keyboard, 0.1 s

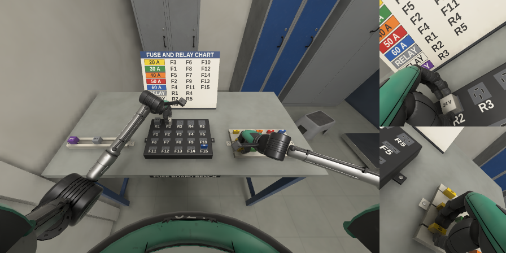R 230 512 300, 2 100 1, 1 -1 100, 13, tips 15 32 124, 24 61 125, 6 61 125, -10 40 66, -22 40 59. L -110 486 454, 4 100 -1, 4 -1 -100, 28, tips 15 -23 124, 26 -65 125, 7 -66 124, -11 -43 56, -22 -42 51. Base. Head 0 49. Camera 555, 0 77 64, 100 0 0

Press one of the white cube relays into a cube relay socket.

R> f1 x7 thumb 0 2 0 index 0 -3 0 middle 0 -2 0 L> a14 r7 s4 z14 thumb 0 2 0 index -1 -4 0 middle 0 -3 1 ring 0 1 2 little 0 0 2
